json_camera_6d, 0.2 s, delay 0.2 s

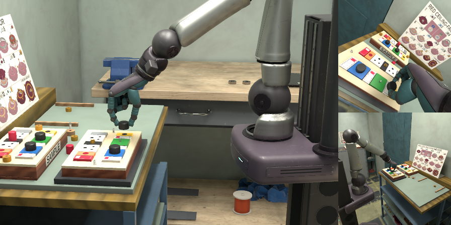R -121 24 1434, 0 96 30, -100 -3 8, 12, tips 15 29 124, 15 65 125, 6 45 63, -11 43 56, -22 42 51. Base. Camera 547, 0 -96 -29
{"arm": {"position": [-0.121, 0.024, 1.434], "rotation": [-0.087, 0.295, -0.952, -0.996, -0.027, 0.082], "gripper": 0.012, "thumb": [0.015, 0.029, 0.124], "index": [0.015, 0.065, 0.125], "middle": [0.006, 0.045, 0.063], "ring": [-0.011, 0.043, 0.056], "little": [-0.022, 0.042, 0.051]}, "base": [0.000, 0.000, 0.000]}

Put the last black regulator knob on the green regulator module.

{"arm": {"position": [-0.128, 0.040, 1.403], "rotation": [-0.092, 0.289, -0.953, -0.996, -0.031, 0.086], "gripper": 0.000, "thumb": [0.016, 0.043, 0.120], "index": [0.017, 0.052, 0.121], "middle": [0.006, 0.045, 0.063], "ring": [-0.010, 0.043, 0.056], "little": [-0.022, 0.041, 0.051]}, "base": [0.000, 0.000, 0.000]}
